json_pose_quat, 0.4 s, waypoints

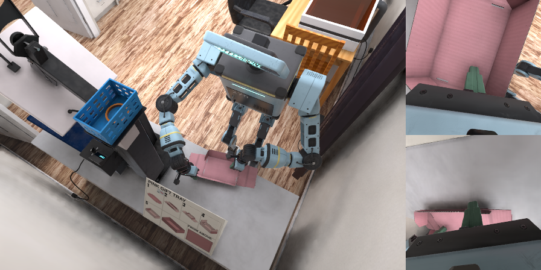R 545 -102 800, -8 33 -94, 19 -92 -34, 0. L 381 51 776, 21 -33 -92, -94 -32 -10, 0. Base. Camera 882 226 2178, -38 -27 -88, -49 87 -6
{"right": {"position": [0.545, -0.102, 0.800], "rotation": [0.171, -0.980, -0.102, 0.023], "gripper": 0.000}, "left": {"position": [0.381, 0.051, 0.776], "rotation": [0.074, 0.792, -0.578, 0.183], "gripper": 0.000}, "base": [0.000, 0.000, 0.000]}

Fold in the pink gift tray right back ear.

{"right": {"position": [0.479, -0.091, 0.796], "rotation": [0.170, -0.980, -0.102, 0.021]}, "left": {"position": [0.380, 0.051, 0.769], "rotation": [0.074, 0.793, -0.578, 0.179]}}
